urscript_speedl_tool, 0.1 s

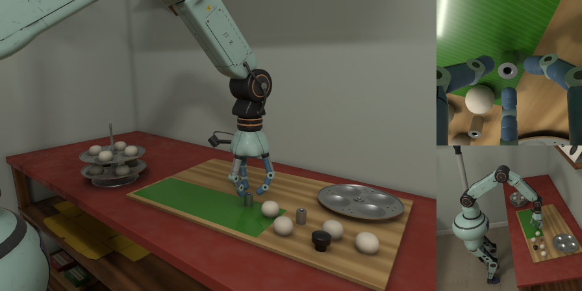R 73 307 733, 0 100 0, 73 0 69, 35, tips 0 -26 147, 22 13 146, -22 13 146. Base. Camera 362, 0 26 97, 100 1 0

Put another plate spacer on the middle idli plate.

speedl(in_tool([-0.001, 0.003, 0.059, 0.05, -0.01, -0.04]), a=5)
rq_move(208)
set_thumb([0.000, 0.011, 0.000])
set_index([-0.012, -0.005, 0.000])
set_middle([0.012, -0.005, 0.000])
set_base([0.000, 0.000, 0.00])
